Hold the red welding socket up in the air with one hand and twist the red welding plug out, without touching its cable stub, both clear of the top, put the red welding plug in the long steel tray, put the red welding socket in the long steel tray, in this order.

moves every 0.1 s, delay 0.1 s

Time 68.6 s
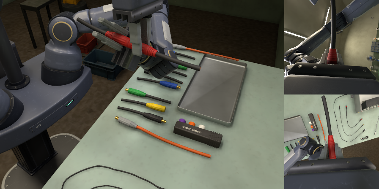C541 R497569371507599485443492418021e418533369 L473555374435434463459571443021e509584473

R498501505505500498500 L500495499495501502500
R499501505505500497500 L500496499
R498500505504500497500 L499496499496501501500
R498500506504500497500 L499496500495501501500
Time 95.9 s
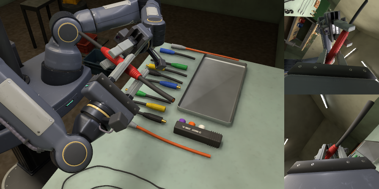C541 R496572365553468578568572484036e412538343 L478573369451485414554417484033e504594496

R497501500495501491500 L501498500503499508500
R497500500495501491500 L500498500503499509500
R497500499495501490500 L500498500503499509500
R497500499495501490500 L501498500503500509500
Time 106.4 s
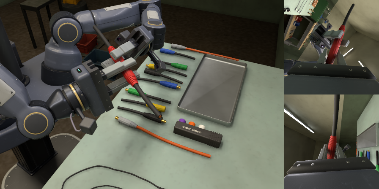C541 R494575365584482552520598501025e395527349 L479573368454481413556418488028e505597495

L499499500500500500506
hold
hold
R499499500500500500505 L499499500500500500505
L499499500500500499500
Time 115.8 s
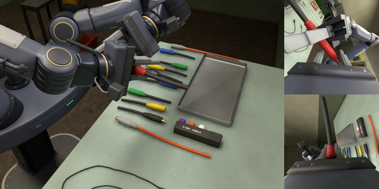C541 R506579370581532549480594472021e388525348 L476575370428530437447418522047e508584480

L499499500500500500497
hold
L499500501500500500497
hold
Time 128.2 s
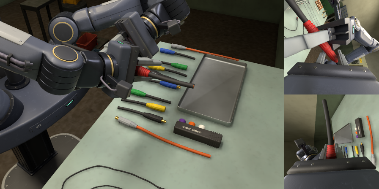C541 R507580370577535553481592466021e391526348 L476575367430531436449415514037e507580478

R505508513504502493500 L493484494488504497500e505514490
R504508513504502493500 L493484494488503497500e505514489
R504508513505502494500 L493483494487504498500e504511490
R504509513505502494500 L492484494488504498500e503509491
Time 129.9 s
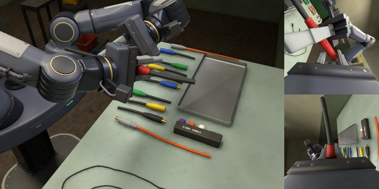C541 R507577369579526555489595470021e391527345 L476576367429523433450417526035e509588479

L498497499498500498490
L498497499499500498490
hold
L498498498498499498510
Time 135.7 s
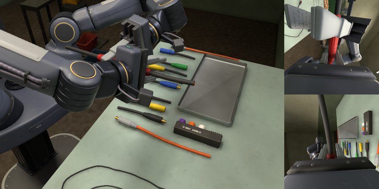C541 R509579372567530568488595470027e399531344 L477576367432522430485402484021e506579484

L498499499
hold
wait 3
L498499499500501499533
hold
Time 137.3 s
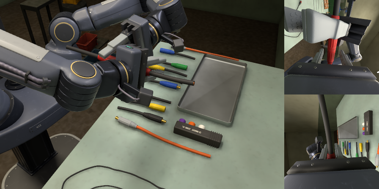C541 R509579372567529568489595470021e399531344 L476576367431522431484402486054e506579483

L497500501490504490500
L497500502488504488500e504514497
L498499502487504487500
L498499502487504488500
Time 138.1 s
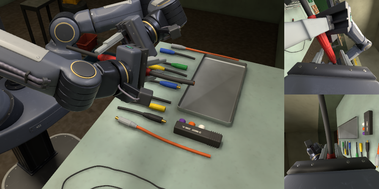C541 R509579372567529568489595470021e399531344 L475576368431521431453415522054e508589482

L497499501489504488500
L497499501490504490500
L497500501491503492500
L498500501494502495500
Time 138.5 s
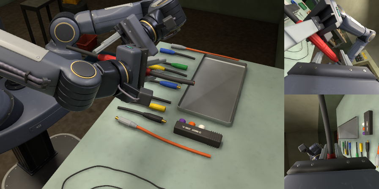C541 R509579372567529568489595470021e399531344 L475576368430521432442428537054e509592481

hold
L499499500499500499500
hold
hold
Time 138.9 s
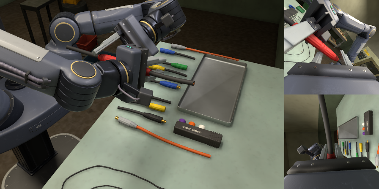C541 R509579372567529568489595470021e399531344 L475576368430521432440432541054e509593481

L499499501500500500497
hold
hold
hold
L498499500500500500497
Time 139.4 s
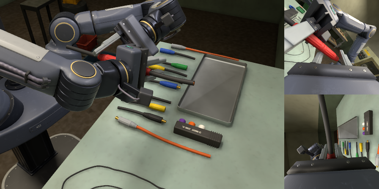C541 R509579372567530568488595470021e398531344 L475576369430521432440431541051e509593481

hold
L498499500500500500497
hold
L498498500500500500497
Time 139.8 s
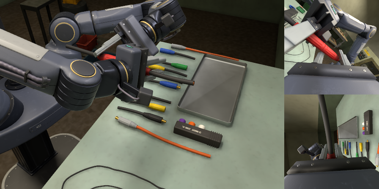C541 R509579372567530568488595470021e398531344 L475576368430521431440431540047e509593481

hold
hold
L498498501500500499497
hold
hold
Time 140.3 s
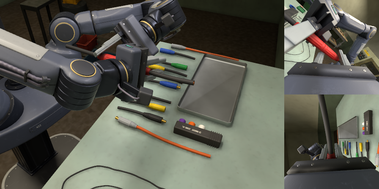C541 R509578372567530568488595470021e398530344 L475576369430521432440431540046e509592481

L498499500
R500500500501500499500 L498498500498500500490
R500500501502500498500 L498497500497500501490
R500502502 L497496499497501500490
R500504503 L497494498499501498490
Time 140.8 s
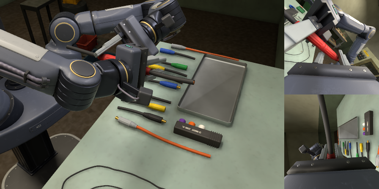C541 R509578372568528568489595471021e398531343 L475576368430519431441430540044e509594481

R500506505499499499500 L496493497500501497490
R501507507498500499500 L496492495
R501508508498500498500 L496492495498501496500
R501509510498500498500 L496491494498501495500
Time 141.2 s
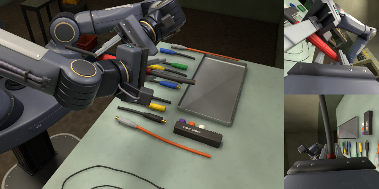C541 R510579372567531568488594468021e399531344 L475576368431521431441428537043e509590481

R502510511498500498500 L495491493498502495500e502496487
R502510513498500498500 L495490492
R503509514 L495490492496503495500
hold
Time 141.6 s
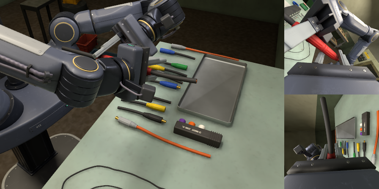C541 R510580372565535567488592464021e399530345 L474576367432525431440427533043e509589480

hold
hold
R503507514503502496500 L495490494492505495500
R503507514504502495500 L495489494490505495500
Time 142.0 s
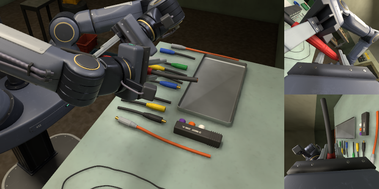C541 R510579372565535568488592464021e399530345 L475576366432525431440427532043e509589480

R502506514505502495500 L495489495490505496500
R502506514505501495500 L494488495489505496500
R502506514506501494500 L495488495489505495500
R503506513506501494500 L495488495489505495500
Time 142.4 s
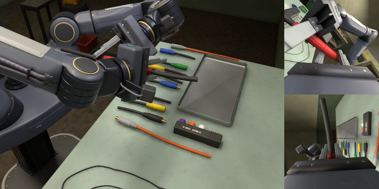C541 R510579372566531569490594467021e399531344 L474576367432520430441428537043e509592480

R503507513506501495500 L495488495489505496500
R502507513506501495500 L494488495489505496500
R502507513506501494500 L494488495489505495500
R502506513506501494500 L494487496489505495500
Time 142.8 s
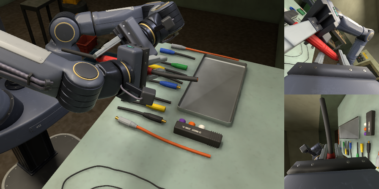C541 R510578373567526570492595471021e399531343 L475576366431516429442429540044e509596480

R502507512506501494500 L494487496488505495500
R502507512506501494500 L494487496488504495500
R502507511506501494500 L494487495488504495500
R502507511506501495500 L494487496489504495500
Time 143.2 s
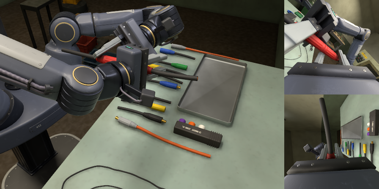C541 R510577373567522571495597475021e399532341 L474575366431510428443431545044e509600480

R502508511505501495500
R502509510
hold
hold
R502508510505501495500 L495488496492504494500
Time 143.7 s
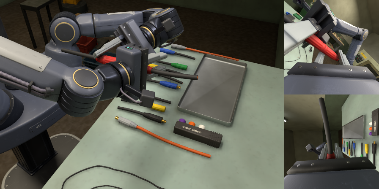C541 R510577373567520571495597477021e400532341 L474575366431509429444432546044e510601480

R502507510508501494500
R502506510509501493500e510509492
R502506510509501493500 L494487496492503493500
R501506510508501493500 L494487496491503493500
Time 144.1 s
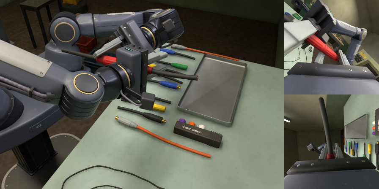C541 R510575374567514573498599483021e401533340 L474575366430508429444432547044e510601480

R501506509508502493500
R501506509509501493500
R502506509509501492500 L495488496492503493500
R502506508509502492500
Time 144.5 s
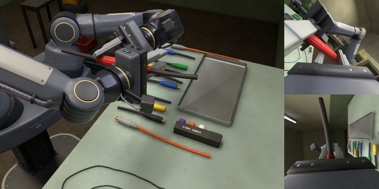C541 R510574374567506574502600490021e401535338 L474575366430507429444433548044e510602479

R501506508509502493500 L495487496491503494500
R501506508509502493500 L494487496
R502507508509503492500
R502506509509503492500 L494487496492502493500
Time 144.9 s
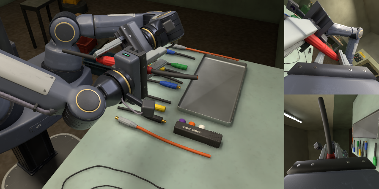C541 R510573374566498575506600498021e402537336 L474575366430505429445433550044e510604479

R502506508509503492500 L494486495491502493500
R502506508510503492500
R501507508510503492500
R501507509510502492500 L493487495491503493500
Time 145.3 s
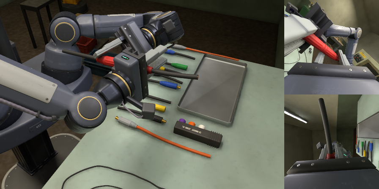C541 R510571374566490574509599505021e403538334 L475575366430505429444433550044e510604480

R501506509510502492500
R501506509510503492500 L493486495490503493500
R501506509510502493500
R500508509508502494500
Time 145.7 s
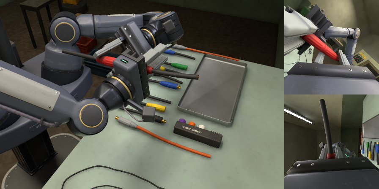C541 R510570374566481573514598512021e404540332 L475575366431504428444434550044e509605480

hold
hold
hold
R500510507504502496500 L495488497493504493500
R500509506504502497500 L495490499494504494500
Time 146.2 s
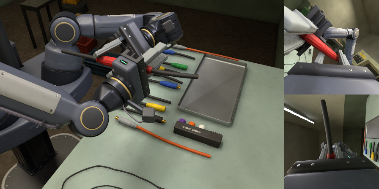C541 R510569374566479573515598514021e404541332 L474575366431503428445434550044e509605480

R499508504503502497500 L496491500495503495500
R499507502502501498500 L497492501496503496500
R499506500501501498500 L498493501497502497500
R498505498 L498495502498501498500
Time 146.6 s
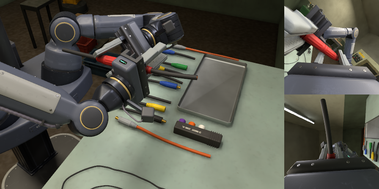C541 R510569374566480573515598514021e404540332 L474575367429503430447433551044e510605479

R498503497500502499500 L499497503500500499500
R498502496 L499498504500499499500
R498502497500501500500
L499499502499499498500
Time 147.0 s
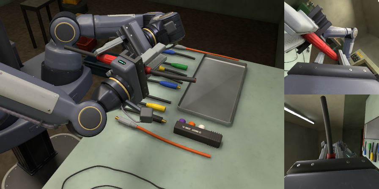C541 R509570373566479572516598513021e403540332 L474575368428503431449430550043e509605480

L499498501
hold
L499498500498499497510
L499498500498499497508
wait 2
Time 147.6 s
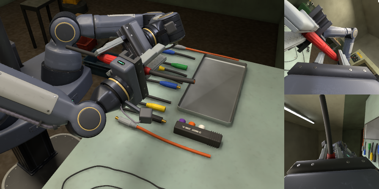C541 R509570373566480572516598512021e403540332 L475575368428503431449430550042e509604480

hold
hold
hold
L499500500500500500500
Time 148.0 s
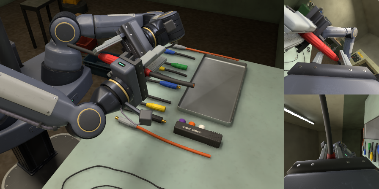C541 R510570373567480572515598513021e403540332 L475575368428504430447432550051e509604481

L499500500501501502500
R499500500499502500500 L499500500503500505500
R499500498499503501500 L499499500504499508500
R498499498498504503500 L499497501505498511500
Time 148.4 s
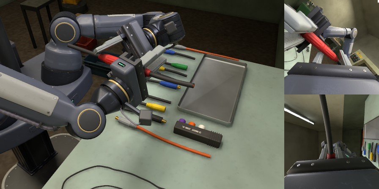C541 R510571373568481571515598512021e403540332 L475575368428502430451427548051e509605481

R498499497498505504500 L499497501506497512500
R498499497497506504500 L499496502506496513500e498504507
R498500496497506504500 L500496502507496513500e498504508
R498500495497506504500 L500496502508497514500e498501508
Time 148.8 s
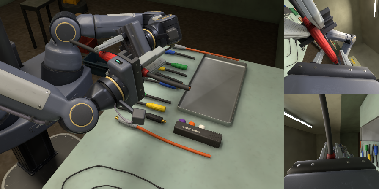C541 R509571371574487566511599507021e399536334 L475574369432495427463416540051e508606484

R498501495497506504500 L500496502508497514500e497496511
R498500495496507504500e491490508 L500496502509497515500e497494511
R497500496496507505500 L500496502509497514486
R497501496497506505500 L500497502509497514500
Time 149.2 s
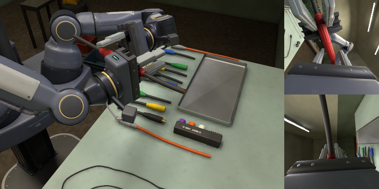C541 R509572369580494559506600501021e395533337 L475572370437491423481406527051e507604489

R496499496497506504500 L500496502509498513500
R497500496497506504500 L500498501509498512500
R497500496497506504500 L500497501509499511500
R497500496498504503500 L499497501507499509500
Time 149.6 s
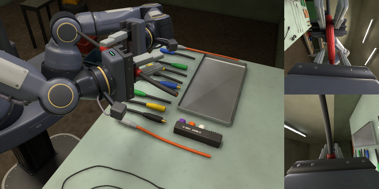C541 R508572367585502552500600497021e390530340 L476571370442490420499401514036e506599492

R497499497499503502500 L499499501506499507500
R498500499499502502500 L499499501
L499499501501500501500
hold
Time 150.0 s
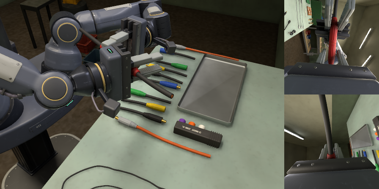C541 R508572366587505548497600495021e389529341 L476571371443490418508401507037e505596494

hold
L500500502501503499464
L502500504502506498500
L501500503501505498500
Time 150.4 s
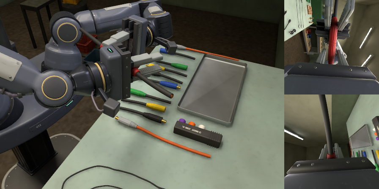C541 R508572366587505548497600495021e389529341 L477571371440492421507400505037e506596493

L499499501
R498499500
hold
hold
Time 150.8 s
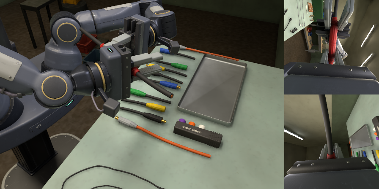C541 R508572366587505548497600495021e389529341 L477571372438493422506400505021e506596493

hold
hold
R499499500500500499510
hold
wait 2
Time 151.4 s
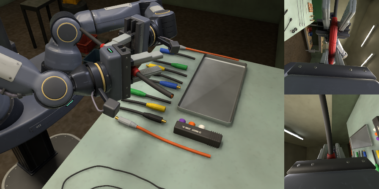C541 R508572366587505548497600495031e389529341 L477571372438493422506400505021e506595493

R497499500501499499500
R493499500502496498500
R488499499503492496500
R484498498503489495500
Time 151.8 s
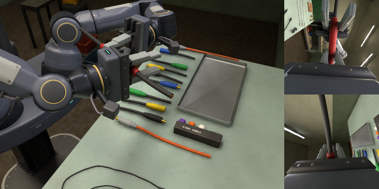C541 R505572366585501553500600497031e389530339 L477571372438493422506400505021e506595493

R482498498504488494500
R480498498505487493500
R480497498505486493500
R480497498505486493500
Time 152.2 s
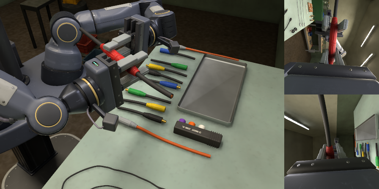C541 R498571365573490568509599505031e390533334 L477571372438493422506400505021e506595493

R482498499504487494500
R485499499503490495500
R490498499502494497500
hold
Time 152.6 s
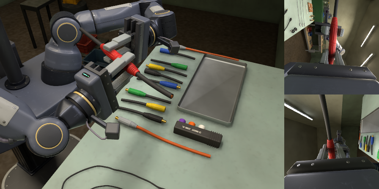C541 R492571364561482577515598511031e392536331 L477571371438493422506400505021e506595493

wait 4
R499500500
hold
hold
hold
R499500501500499499469
hold
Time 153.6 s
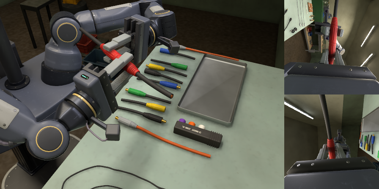C541 R492571364561482577515598512031e393537330 L477571372438493422506400505021e506595493

hold
R499499500
hold
R499500500
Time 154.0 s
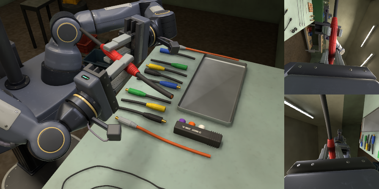C541 R492571364560481578516598512021e393537330 L477571372438493422506400504021e506595493

hold
hold
L499498500499500500534
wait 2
R499500500500500500500
hold
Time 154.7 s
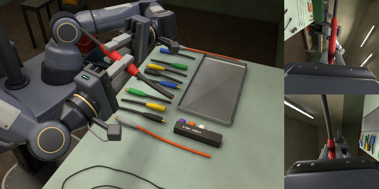C541 R492571364560481578515598512021e393537330 L477571371438492422506400505037e506595493

hold
L498500501
hold
L499500500502500501500
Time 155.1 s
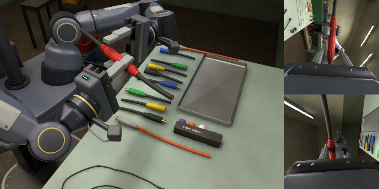C541 R492571364560481578515598512021e393537330 L477571372438492422506400505055e506596493

L499500500505501505500
L498499501507501508500
L498499501509501511500
L498500501511501513500
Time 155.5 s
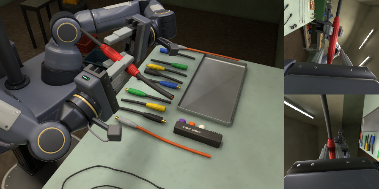C541 R492571364560481578515598512021e393537330 L477571372438493422517402495055e505593493

L499500501512501513500
L499499501512501513500e498491502
L498499501512501514500
L498500501512501514500
